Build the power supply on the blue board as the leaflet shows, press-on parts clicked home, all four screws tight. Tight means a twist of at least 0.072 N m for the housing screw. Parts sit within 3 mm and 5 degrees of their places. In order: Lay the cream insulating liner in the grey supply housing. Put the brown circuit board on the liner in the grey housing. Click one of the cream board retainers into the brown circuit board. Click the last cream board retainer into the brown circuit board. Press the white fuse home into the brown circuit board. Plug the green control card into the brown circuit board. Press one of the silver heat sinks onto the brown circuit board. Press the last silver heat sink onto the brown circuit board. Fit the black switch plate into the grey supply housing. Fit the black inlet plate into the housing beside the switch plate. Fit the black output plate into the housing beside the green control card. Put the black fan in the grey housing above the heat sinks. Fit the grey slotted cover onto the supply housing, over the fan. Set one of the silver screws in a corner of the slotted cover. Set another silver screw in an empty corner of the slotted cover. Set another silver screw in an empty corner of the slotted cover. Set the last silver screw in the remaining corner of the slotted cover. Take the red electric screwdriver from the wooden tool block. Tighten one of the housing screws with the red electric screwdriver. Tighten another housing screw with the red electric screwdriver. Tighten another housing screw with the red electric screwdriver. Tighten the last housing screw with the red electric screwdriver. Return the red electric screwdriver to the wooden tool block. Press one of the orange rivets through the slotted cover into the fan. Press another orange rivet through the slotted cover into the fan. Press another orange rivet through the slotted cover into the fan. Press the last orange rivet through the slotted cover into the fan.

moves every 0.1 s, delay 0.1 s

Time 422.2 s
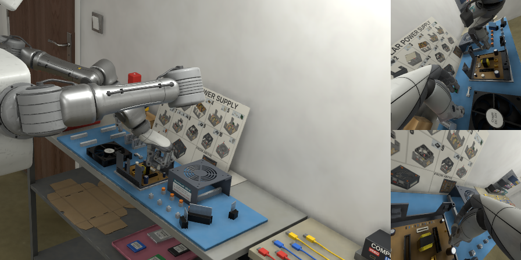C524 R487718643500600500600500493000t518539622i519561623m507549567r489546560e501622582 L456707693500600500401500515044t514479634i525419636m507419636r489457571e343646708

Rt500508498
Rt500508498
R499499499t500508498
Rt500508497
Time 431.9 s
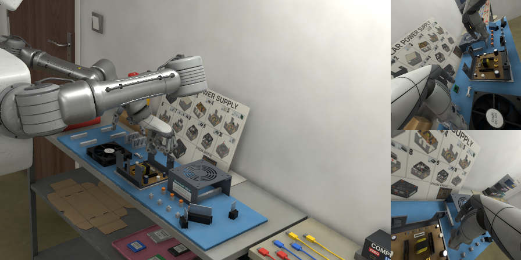C524 R487704643500600500600500494009t517533623i518569623m507547580r489543571e501614580 L456707693500600500401500515071t509508633i517390635m506453585r489457571e344646708

Lt500501500m500500496
R501499498500499500500 L500500498501500500500t501495501i500501501
R505500496500493500500 L502501497503495501500t501491501i499505501
R510500494500486500500 L505502495504489501500t502489501i500508501
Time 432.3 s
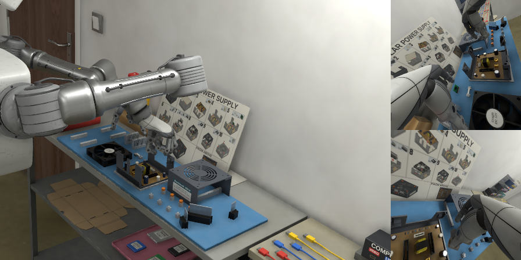C524 R487704643500600500600500496009t517533623i518569623m507547580r489543571e501614580 L456707693500600500401500514070t509507634i517389635m506453580r489457571e344646708

R513500493501483500500 L507503493505486501500t502490500i500509501
R514500493501482500500 L507503493506486501500t502490500i500510500
R513500493500482500500 L507503494506486501500t502490500i500510500
R512500493500482500500 L507503494506485501500t502489500i500511500
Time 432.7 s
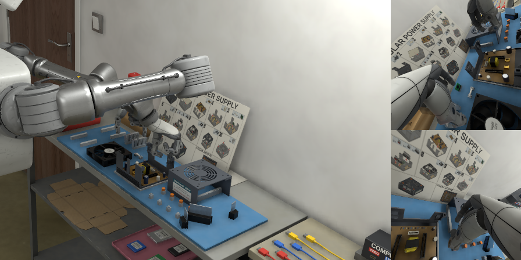C524 R493705641500600500598500520009t517533623i518569623m507547580r489543571e505611572 L458708691498600507400498494050t511494634i516402636m506453580r489457571e347652706

R513500493501482500500 L507503494506485501500t502489500i500510500
R513501493501482501500 L507502494506486501500t502490500i500511500e521511495
R513501493500482501500 L507502494506486501500t502491500i500511500
R513500493500483500500 L507503493506486501500t501492500i500511500
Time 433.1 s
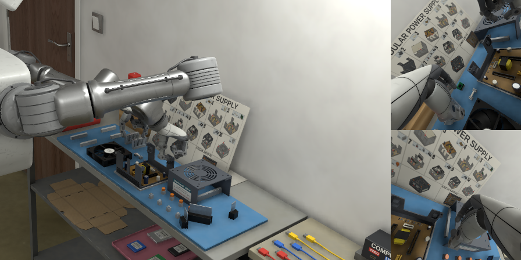C524 R498705638500600500589500545009t517533623i518569623m507547580r489543571e510609562 L461710690495599514404498473031t513481634i516415636m506453580r489457571e353658704

R513500493501483500500 L507504493506484502500t501493500i500511500
R512500493501482500500 L507505494507483502500t501493500i500511500
R512500493500482500500 L508506494507483502500t502492500i500506499
R513500493500482500500 L508507494507484502500t501497500i500505499
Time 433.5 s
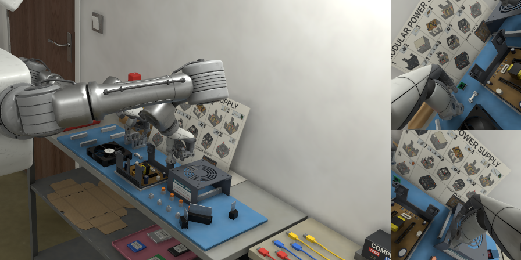C524 R503706636501600500575500567009t517533623i518569623m507547580r489543571e513608552 L464712688489597520413500451015t515472634i517428636m506453580r489457571e363663700

R513500493500482500500 L506507495506487502500t501497500i500503500
R512500494500482501500 L504508495504490501500i500502500
R512500494500483501500 L503508497503492501500t501490497i501510497m500500498r500500498
R512500494501483501500 L501510498502495501500t500499500i499501500m500500501r500499500
